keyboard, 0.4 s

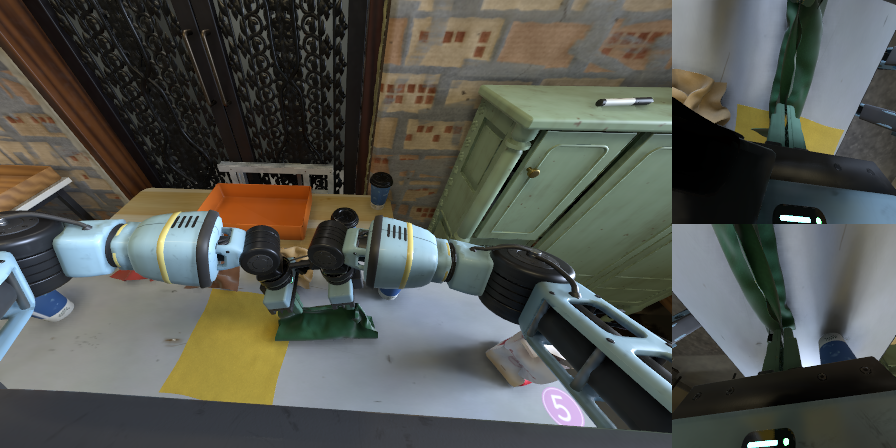R 33 528 252, 22 97 -9, 1 9 100, 2. L -94 531 243, 21 97 -8, -1 -8 -100, 2. Base. Head 3 45. Camera 629, 0 71 71, 100 0 0

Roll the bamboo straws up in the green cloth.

R> a1 f27 w30 k3 l2 z2 L> a1 f28 w30 k4 l3 x2
